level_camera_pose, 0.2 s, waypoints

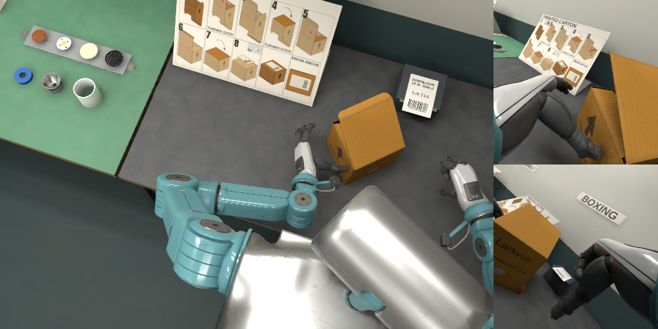R 458 1122 373, -13 77 63, -15 -64 75, 34, tips 15 -17 121, 19 31 88, 5 33 87. L 202 1190 449, 70 53 48, 56 0 -83, 96, tips 15 22 118, 21 -116 118, 4 -117 120. Base. Camera 2102, 0 95 32, 100 0 0
R614780343487577563485436575034t500500500i500500500m500500500 L551797362570553548556500417096t500500500i500500500m500500500 B500500500

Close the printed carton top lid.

Rt501500500 L551797362568553550559500420096
